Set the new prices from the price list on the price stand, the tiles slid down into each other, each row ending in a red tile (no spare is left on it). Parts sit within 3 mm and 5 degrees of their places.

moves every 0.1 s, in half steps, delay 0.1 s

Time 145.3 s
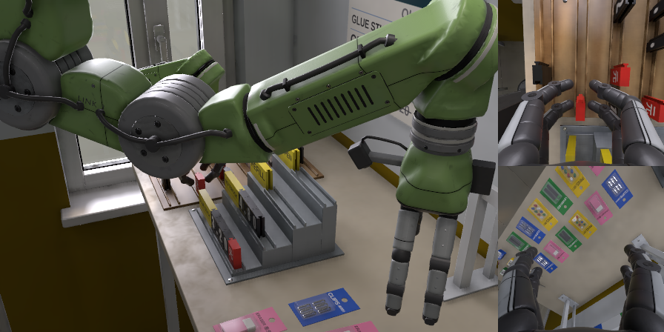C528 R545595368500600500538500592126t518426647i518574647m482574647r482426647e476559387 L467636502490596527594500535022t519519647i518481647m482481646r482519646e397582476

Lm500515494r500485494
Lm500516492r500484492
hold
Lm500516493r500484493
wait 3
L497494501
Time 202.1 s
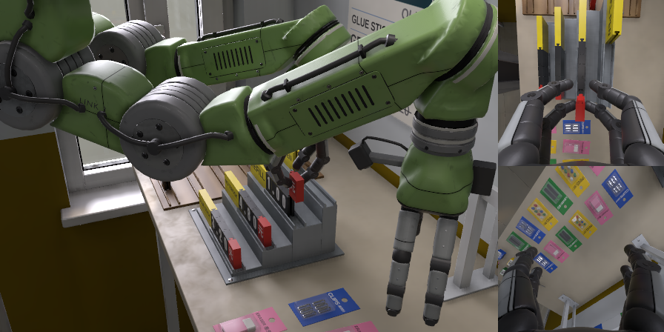C528 R545595368500600500538500592126t518426647i518574647m482574647r482426647e476560387 L514608448490596527594500535023t519519646i518480646m482487645r482512645e448559458

L495506508497498501500
L497506505e499498504
L496506502e499498502
L497504501e500500500
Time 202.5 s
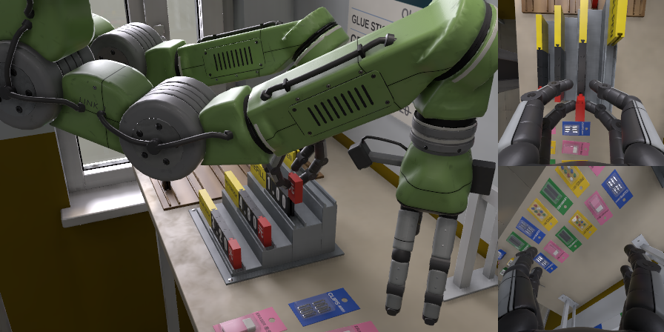C528 R545594368500600500538500592126t518426647i518574647m482574647r482426647e476559387 L514609449489596525593501536023t519519646i518480646m482487645r482512645e448559459

L494506501e500504500
L496504502e500504500
L496506502e500504500
L497506501e500502500
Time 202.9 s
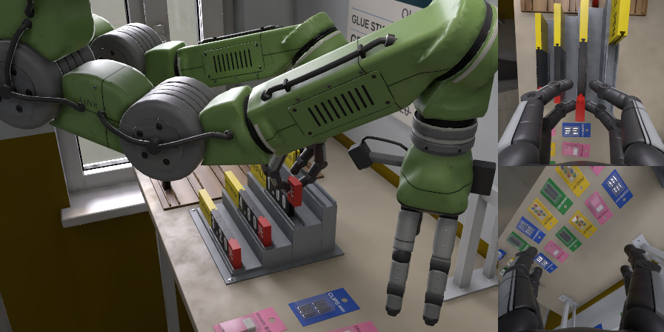C528 R545595368500600500538500592126t518426647i518574647m482574647r482426647e476560387 L513610449489596525593501536023t519519646i518480646m482487645r482512645e448560459

L497508501
L498510499
L497510501
L497510501
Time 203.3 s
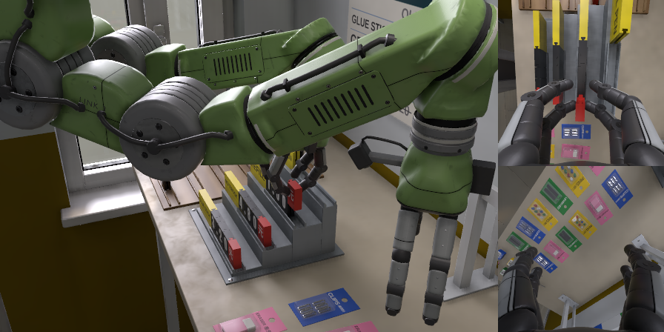C528 R545595368500600500538500592126t518426647i518574647m482574647r482426647e476560387 L514613449489596525593502536023t519519646i518480646m482487645r482512645e448561459

L497510501
L496510499
L496510502
L497508501
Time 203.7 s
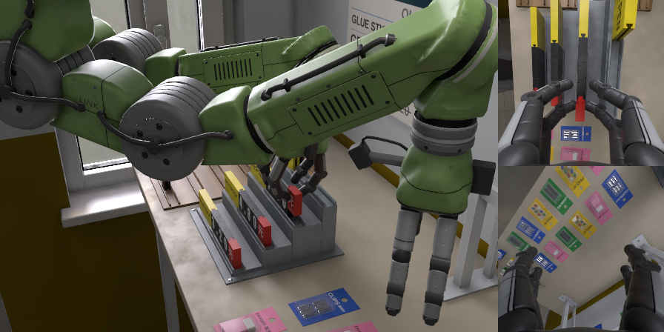C528 R545595368500600500538500592126t518426647i518574647m482574647r482426647e476560387 L514615449489596525593502536023t519519646i518480646m482487645r482512645e448562459

L497508501
L497510501
L497510501
L497510501
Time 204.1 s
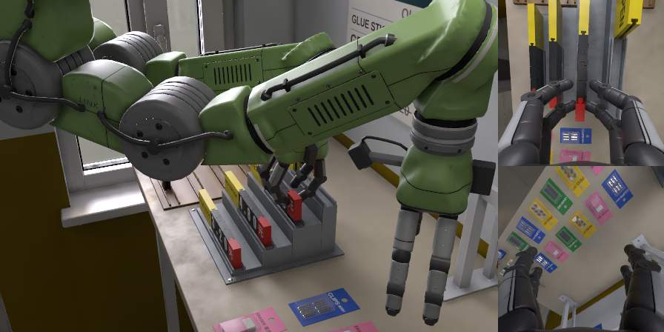C528 R545595368500600500538500592126t518426647i518574647m482574647r482426647e476560387 L514618449489596525593502536023t519519646i518480646m482487645r482512645e448563459

L497510501
L497508501
hold
L497500501
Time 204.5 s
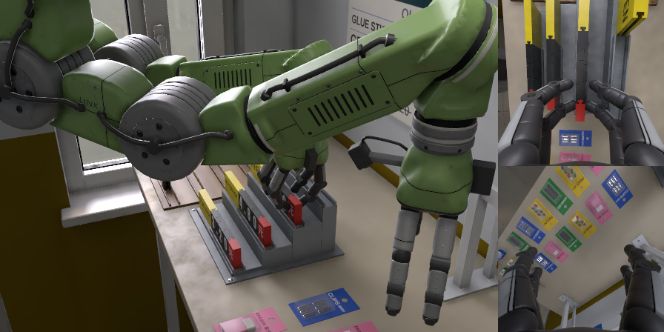C528 R545595368500600500538500592126t518426647i518574647m482574647r482426647e476560387 L514620449489596525593501536023t519519646i518480646m482487645r482512645e448564459

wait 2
Lm500509496r500491496
Lm500501500r500499500
L497496501t500501500i500499500m500499500r500501500
L496486502t500502500i500498500m500499500r500501500
L496462502t500503500i500497500m500498500r500502500
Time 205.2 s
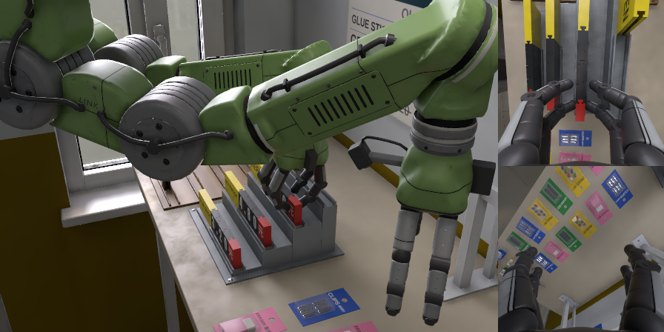C528 R545595368500600500538500592126t518426647i518574647m482574647r482426647e476560387 L514620449489596525593501536023t519520646i518480646m482486645r482513645e448564459

L494440506t500502500i500498500
L487434520
L479440539m500496500r500505500
L468460563502500501500m500495501r500506501
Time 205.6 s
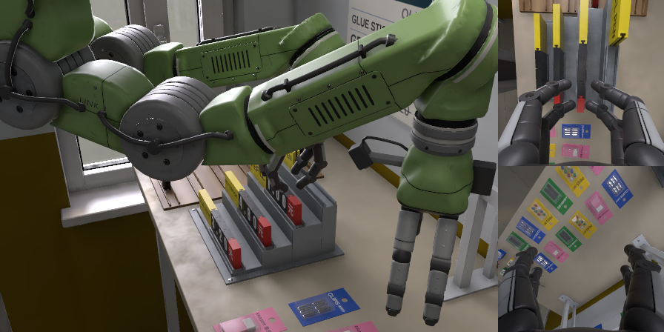C528 R545595368500600500538500592126t518426647i518574647m482574647r482426647e476560387 L512608452490596524593501536028t519522646i518478646m482484645r482515645e445558461

L458482582m500495501
L454504592r500504501
L454516592502500501500
L454524592m500499500
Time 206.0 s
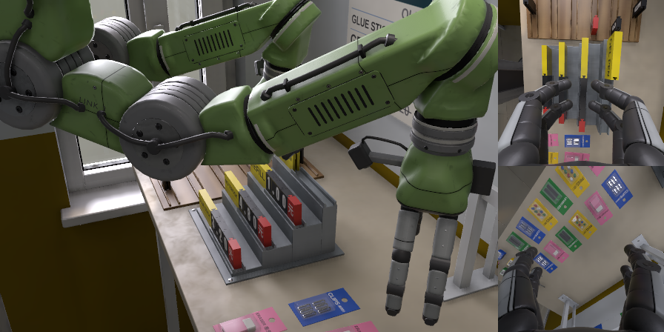C528 R545594368500600500538500592126t518426647i518574647m482574647r482426647e476560387 L504605469490596525593501536028t519522646i518478646m482479646r482521646e435561470

L454528592
L455530590
L455528590
L455528590
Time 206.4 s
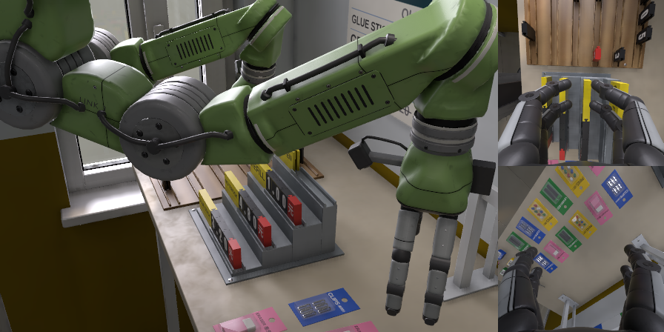C528 R545595368500600500538500592126t518426647i518574647m482574647r482426647e476560387 L496610487490596525593501536028t519522646i518478646m482478646r482522646e427566475

L455530590504502501500
L455530590
L455528590
L455528590
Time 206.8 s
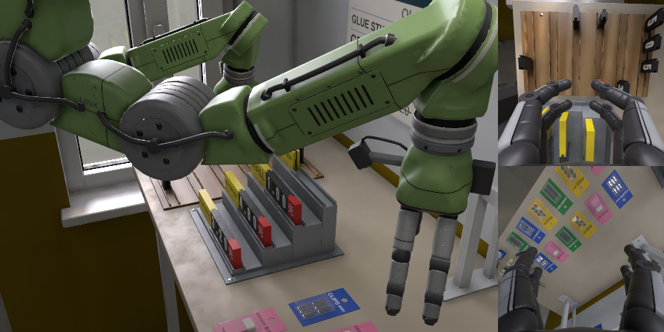C528 R545595368500600500538500592126t518426647i518574647m482574647r482426647e476560387 L487617506490596526594500535028t519522646i518478646m482478646r482522646e418571479

L455528590
L456528588
L456528588
L456526588503500499500
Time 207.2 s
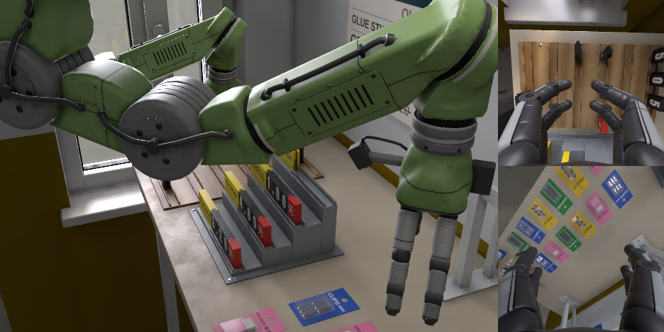C528 R545594368500600500538500592126t518426647i518574647m482574647r482426647e476560387 L476624528490596526594501535028t519522646i518478646m482478646r482522646e412575483

L458524582
L467520565
L478514545
L488508526
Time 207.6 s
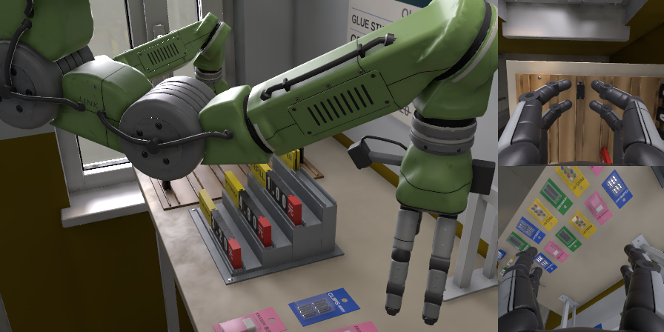C528 R545594368500600500538500592126t518426647i518574647m482574647r482426647e476560387 L469629544490596526594500535028t519522646i518478646m482478646r482522646e411577486

L492502512
hold
Le496462495
hold
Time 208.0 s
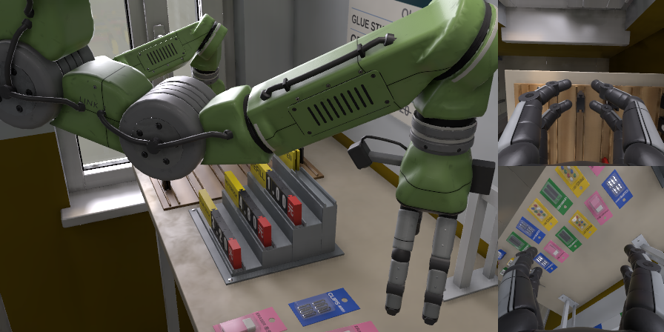C528 R545594368500600500538500592126t518426647i518574647m482574647r482426647e476560387 L468630547490596527594500535028t519522646i518478646m482478646r482522646e411577486

L497500501
hold
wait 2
L497514501t500499500i500501500m500501500r500499500
L496528502t500492497i500512496m500512496r500488496
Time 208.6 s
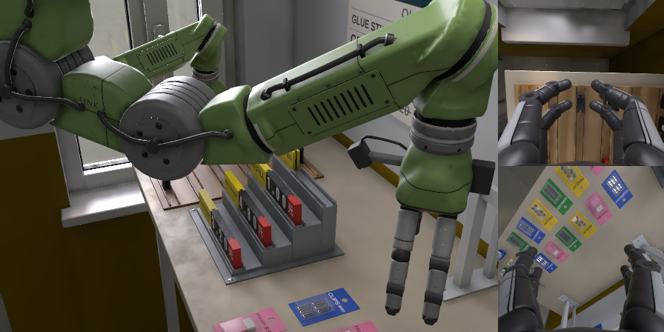C528 R545594368500600500538500592126t518426647i518574647m482574647r482426647e476560387 L468630547490596527594500535028t519522646i518478646m482478646r482522646e411577486

L497530501t500498500i500502500m500501500r500499500
L499522502t500494498i500509497m500509497r500491497
L498512499t500485495i500521492m500520492r500480492
Lt500499500i500503500m500503500r500498500
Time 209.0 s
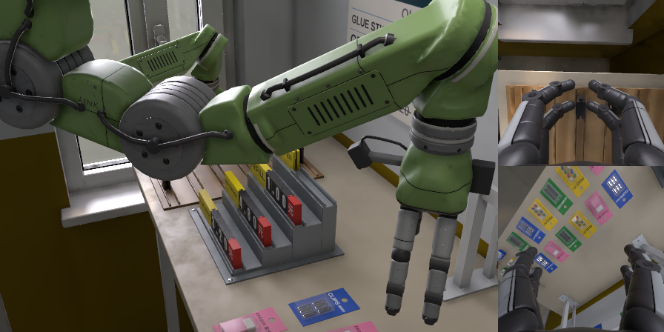C528 R545594368500600500538500592126t518426647i518574647m482574647r482426647e476560387 L468636547490596527594500535013t519516645i518486644m482486644r482514644e411579486

Lt500507503i500490504m500492503r500508503
L497500501t500510504m500491503r500509503
Lm500511499r500494502
Lm500516495r500485495
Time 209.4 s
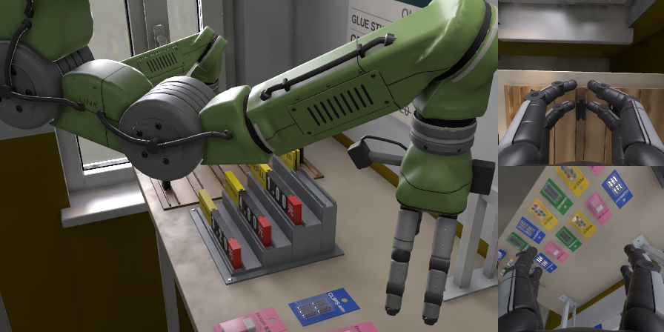C528 R545594368500600500538500592126t518426647i518574647m482574647r482426647e476560387 L467636547490596527594500535020t519519646i518483646m482481647r482520647e411579486

Lm500516493r500483493
Lm500516492r500483493
Lr500484493
Lm500516492r500484493
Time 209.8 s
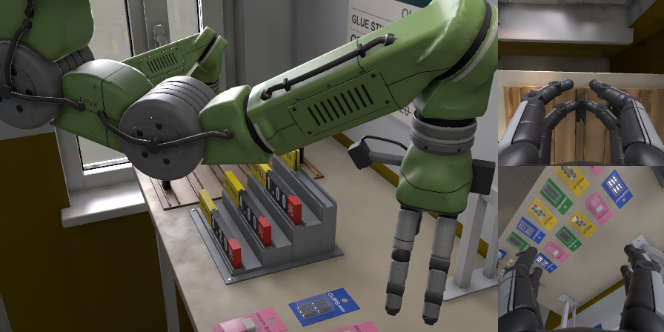C528 R545594368500600500538500592126t518426647i518574647m482574647r482426647e476560387 L467636547490596527594500535022t519519647i518481646m482489645r482514646e411579486

hold
hold
hold
hold
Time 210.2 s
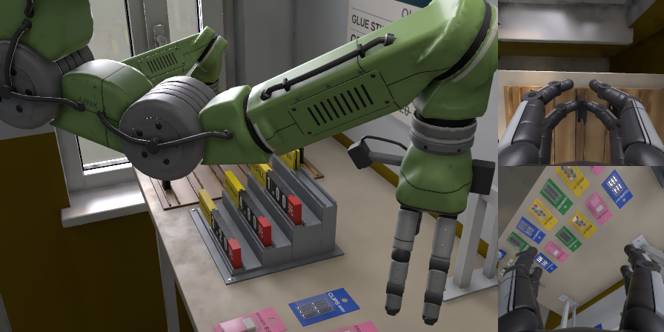C528 R545594368500600500538500592126t518426647i518574647m482574647r482426647e476560387 L467636547490596527594500535022t519519647i518481646m482489644r482514646e411579486

L497494501
L498486499
L501468496
L508450488
L523444465
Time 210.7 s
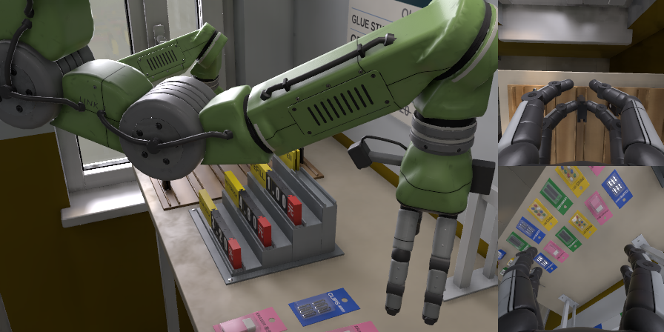C528 R545594368500600500538500592126t518426647i518574647m482574647r482426647e476560387 L468631547490596527594500535022t519519647i518481646m482489644r482514646e411577486

L538446442
L548450431
L552454424
L554458421
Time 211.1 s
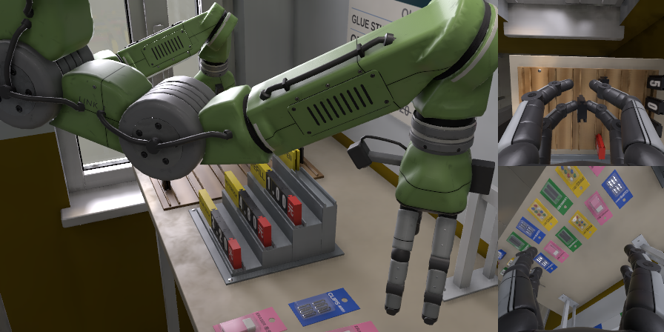C528 R545594368500600500538500592126t518426647i518574647m482574647r482426647e476560387 L475621536490596528594500535022t519519647i518481646m482489644r482514646e413574485

L553458423
L553458423
L553456423
L553458423
